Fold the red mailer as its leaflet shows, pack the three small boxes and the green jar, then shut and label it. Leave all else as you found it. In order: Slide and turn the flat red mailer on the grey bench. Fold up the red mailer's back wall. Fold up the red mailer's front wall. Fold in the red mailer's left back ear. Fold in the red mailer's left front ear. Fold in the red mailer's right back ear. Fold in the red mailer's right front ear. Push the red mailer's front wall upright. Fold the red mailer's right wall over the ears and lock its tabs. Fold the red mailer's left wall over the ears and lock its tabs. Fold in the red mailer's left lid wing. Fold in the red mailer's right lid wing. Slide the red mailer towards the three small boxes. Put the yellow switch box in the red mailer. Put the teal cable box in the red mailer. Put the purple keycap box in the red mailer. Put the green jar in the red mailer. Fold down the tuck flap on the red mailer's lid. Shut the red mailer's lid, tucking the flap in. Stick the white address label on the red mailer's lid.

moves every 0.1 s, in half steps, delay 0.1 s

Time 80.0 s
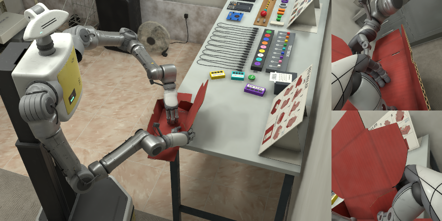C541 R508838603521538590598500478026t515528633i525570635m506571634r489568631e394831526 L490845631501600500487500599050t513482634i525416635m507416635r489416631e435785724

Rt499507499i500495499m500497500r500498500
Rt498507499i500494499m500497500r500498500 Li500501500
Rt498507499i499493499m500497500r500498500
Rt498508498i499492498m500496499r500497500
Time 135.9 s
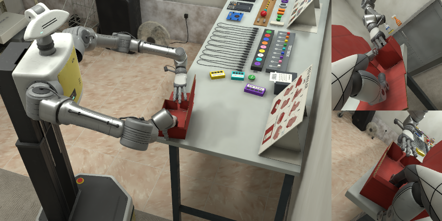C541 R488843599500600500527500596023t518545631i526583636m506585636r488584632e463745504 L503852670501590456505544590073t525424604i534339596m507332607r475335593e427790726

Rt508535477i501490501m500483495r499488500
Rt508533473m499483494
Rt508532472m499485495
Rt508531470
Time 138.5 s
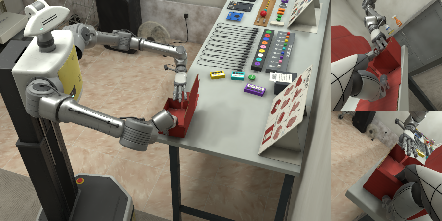C541 R488843599500600501526499596004t520557624i527578637m507576635r488576632e462745503 L503850671501590456505544590070t525423614i536342600m507332607r474338597e427786726

L489490495503496499500
L469464485504488500500
L450438475507480503500
L439428469507478503500
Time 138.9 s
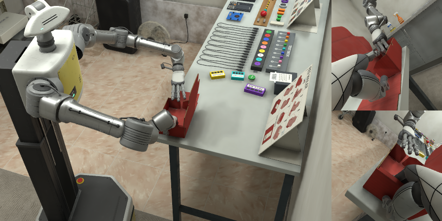C541 R488843599500600501526499596004t520557624i527578637m507576635r488576632e462745503 L496841667504592461495539592071t524424615i536342601m507332607r474338597e418782733

L437426468507478503500e443434555
L441428469507478503500e454422550
L449438471506480502500
L469464481t500499499
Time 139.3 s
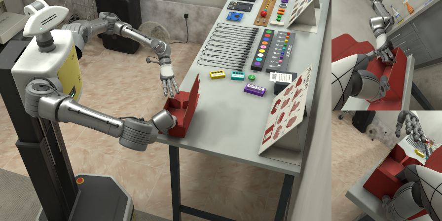C541 R488843599500600501526499596004t521557624i527578637m507576635r488576632e462745503 L485827661508594467480534592071t525424614i536342601m507332607r474338597e408765744

hold
Lt500499499
L498500499500500500500t500500499
Lt500500499
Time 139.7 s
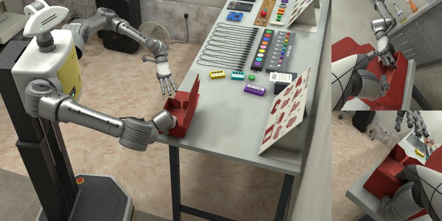C541 R488843599500600501526499596004t521557624i527578637m507576635r488576632e462745503 L485827661508594467480534592070t525423613i536342601m507332607r474338597e407764745

Lt500501501
hold
hold
Lt499503503i499503504m500501501
Lt495521514i496514515m500510510r502504505
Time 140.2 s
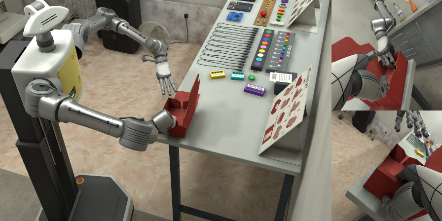C541 R488843599500600501526499596004t521557624i527578637m507576635r488576632e462745503 L485827661508594467480534592071t524424615i536343602m507332608r474338597e407764745

Lt489554523i492530527m500529522r506514516
Lt487572517i490539528m500539522r511534528
Lt489564505i493529518m500542517r511535525
Lt494540496i496519508m500528507r508532517
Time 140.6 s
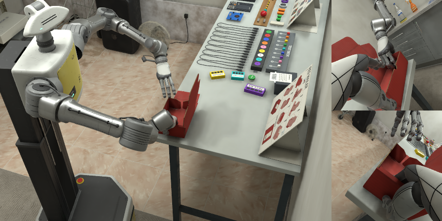C541 R488843599500600501526499596004t521557624i527578637m507576635r488576632e462745503 L485827661508594467480534592099t511492637i526381632m507372632r485368624e407764745

Li499507503m500515503r504519507
hold
L499498497
L494490474503492508500
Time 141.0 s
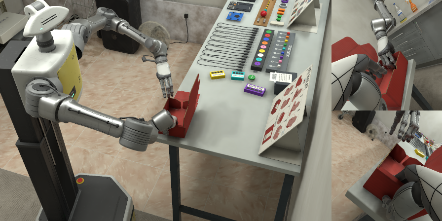C541 R488843599500600501526499596004t521557624i527578637m507576635r488576632e462745503 L485827661508594467480534592104t509510633i525388635m506387635r489386631e407764745

L487478441510482517500
L484470424513480521500
L482468421511480520500
L484474429508482516500
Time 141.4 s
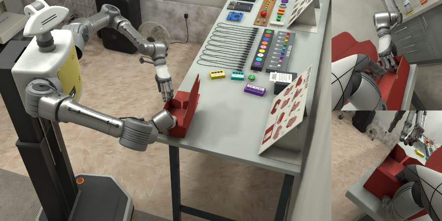C541 R488843599500600501526499596004t521557624i527578637m507576635r488576632e462745503 L482822647497597476463522590104t509510633i525388635m506387635r489386631e415760744

L485478436507484516500
L474482446505488513500
L458486455504492510500
L449488460503492508500
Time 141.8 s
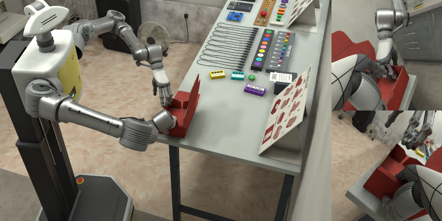C541 R488843599500600501526499596004t521557624i527578637m507576635r488576632e462745503 L476818635489597480453513587104t509510633i525388635m506387635r489386631e419768739

L449490462502492505500
L461498463501492503500
L478506465502492501500
L491508464500490500500e519524480
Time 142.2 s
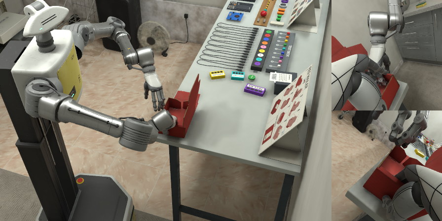C541 R488843599500600501526499596004t521557624i527578637m507576635r488576632e462745503 L468818627488597481446510584104t509510633i525388635m506387635r489386631e418777736

L494508463500488500500e555456499
L489520452500482500500e549486486
L489532443500474500500e513570453
L490522457498480499500
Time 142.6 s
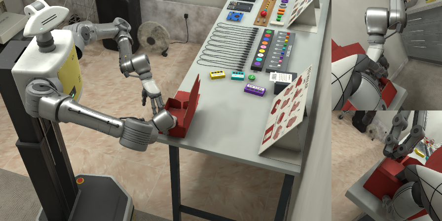C541 R488843599500600501526499596004t521557624i527578637m507576635r488576632e462745503 L467823617491597479435510576104t509510633i525388635m506387635r489386631e425781730

L494506482
hold
hold
L503508514502510501500
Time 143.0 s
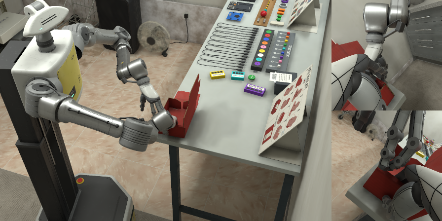C541 R488843599500600501526499596004t521557624i527578637m507576635r488576632e462745503 L466824615492597478433511573104t509510633i525388635m506387635r489386631e424785728

R498502499 L506514526502520501500
R498504499 L505516519500514500500
L501518507
L497518501
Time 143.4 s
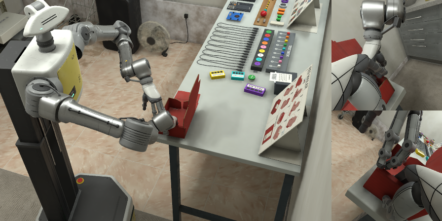C541 R488844599500600501526499596004t521557624i527578637m507576635r488576632e462745503 L467828619490597480440510579104t509510633i525388635m507387635r489386631e425779732

L497518503
L495522507
L494526510m498502501
L495524507m497504502
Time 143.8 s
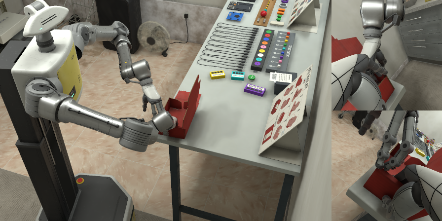C541 R488844599500600501527499596004t521557624i527578637m506576635r488576632e462746504 L467830621492597477440513579104t509510633i525388635m509382633r489386631e422779733

L497520503m496507504
Lm495509504
Lm495511505
Lm494512504
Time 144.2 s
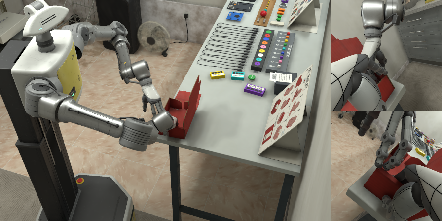C541 R488844599500600501527499596004t521557624i527578637m506576635r488576632e462746504 L467830621493597476441515579104t509510633i525388635m509381633r489386631e420780733

L497518501m494514505
L497524503m494514504
L497530507m493515504
L497530507m493517504
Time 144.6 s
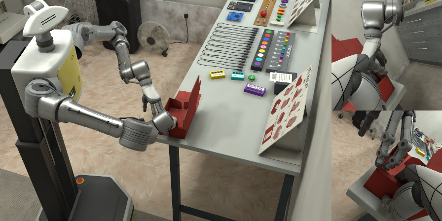C541 R488844599500600501527499596004t521557624i527578637m506577636r488576632e462745504 L467830621494597475441517579104t509510633i525388635m509381634r489386631e420780734

Lm493518504
Lm493520504
Lm492521504
L497524501t501495501i500501500m495516503r500503500
L499512493t501492501i500504500m497514502r500506500
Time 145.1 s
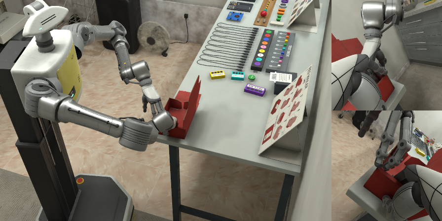C541 R488844599500600501527499596004t521557624i527578637m506577636r488576632e462745504 L467830621494597475441517579104t509507633i525391636m508382634r489388631e419780734

L501500487t502489501i500507500m498515502r500509500
L501488487511500509500t502489500i500507499m498516501r500510500
L501478492508504507500t502489500m499515501r500511500
L501464503505514504500t502490500i500505499m500513501r500511500
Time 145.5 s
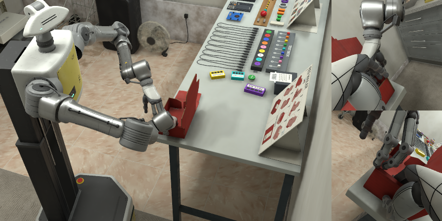C541 R488844599500600501526499596004t521557623i527578637m506577636r488576632e462745503 L468828619490597478442512580080t511495634i525399636m506398635r489399631e425778732

L502456516504524502500t501495500i500507500m500510501r500511500
Ri500498500 L503458529504528502500t501495500i500510500m500510500r500506500
Rt504517487 L506462537502526501500t501496500i500511500m500505500r500505500
L506470548499514497500i500504500m500505500r500504500
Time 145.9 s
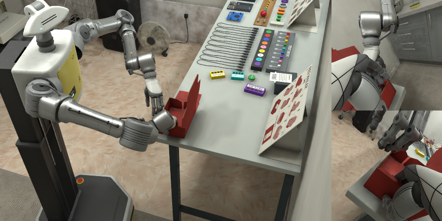C541 R488844599500600501526499596004t521558623i527579637m506577636r488576632e462745503 L469819627487598482459511591061t512487634i525411635m507410635r489410631e432759737

L503478557498502495500t500497500i500504500m500504500
L494482567497498490500t500493500i500503500
L491486574498496484500t500500501i500501500m500501500
L490490578497494481500t500496500i500503500m500502500
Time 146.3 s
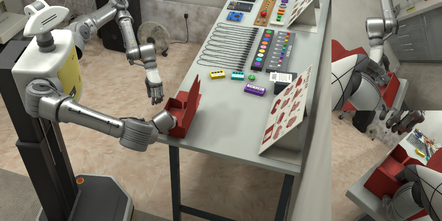C541 R488844599500600501526499596004t521558623i527579637m506577636r488576632e462745503 L469815640495598480458516590053t513483634i525414635m506413635r489412631e421742745

L489492580496494479500t500502500i501500500m500500499
L490496578496492479500i501500500m500500499
L492498572497492481500i500499500m500499500
R494500498498498499500 L493502564496492483500
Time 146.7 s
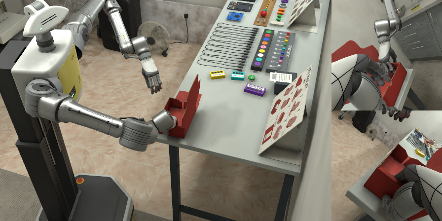C541 R488843599500600502526499597004t521558623i527579637m506577636r488576632e462745503 L469814659512597477457526586055t513484634i525414635m506413635r489412631e405728749

R489500495498496499500 L494508558493492484500
R487500495498496499500 L492514555490490487500
R485500494498494499500 L494516558486488486500
R485500494498494499500 L495522560484486487500
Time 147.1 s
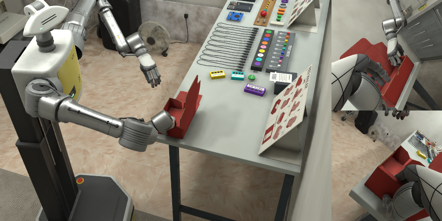C541 R485844598500600502522498598003t521559622i527581638m506577636r488575632e462745502 L468817671524592470454538580055t513485634i525414635m506413635r489412631e390731752

R487500495498494499500t504516487 L495528559482486486500e432556502
R486500497497494501500 L496534557479484487500e434566499
R486498497497494501500 L495538554477482488500e444566494
R490500498r500496500 L497542550475482488500
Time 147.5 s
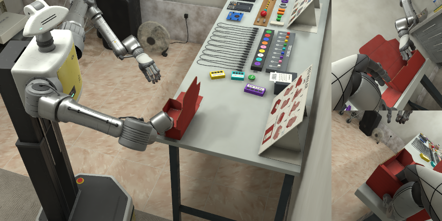C541 R483844598500600502518498598003t521560622i526582638m506577636r488574632e462743502 L468824683537583458449555566055t513485634i525414635m506413635r489412631e376743751

R494500498i500493499r500495500 L498544547475482488500
L499530530484488491500
L498512510
Rt504516487
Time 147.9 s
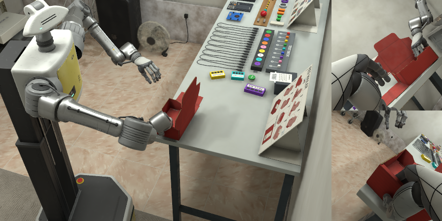C541 R483844598500600502518498598003t521560622i526582637m506576636r488572632e462743502 L469829689544577453448564557055t513485634i525414635m506413635r489412631e371754749

L497498497500500500500
hold
hold
Ri500496500
L498496499
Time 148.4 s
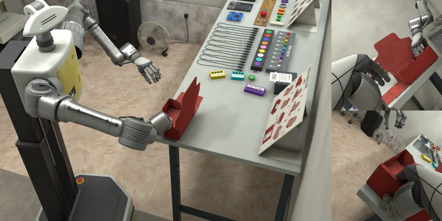C541 R483844598500600502518498598003t521560622i526582637m506576636r488572632e462743502 L468829689544577453448564556055t513485634i525414635m506413635r489412631e371754749

R497498497
L498496499
hold
hold
R499498497498500499500t503514489i500496500m500492497
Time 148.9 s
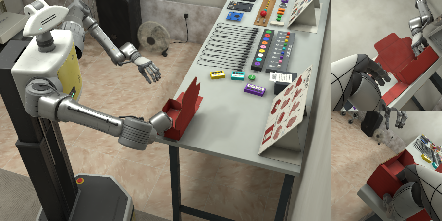C541 R483843597500600502517498598003t521560622i526582638m506577636r488572632e462743502 L468829689544577453448564556055t513485634i525414635m506413635r489412631e371753750

Rt501506496i500498500m500496499r500499500
R496496498t500499500i500501500m500501500r500501500
R496496498
R498496499i500501500m500501500r500501500
Rt500500499i500501500m500501500r500501500
Rt498492504i500500499m500502500r500503500
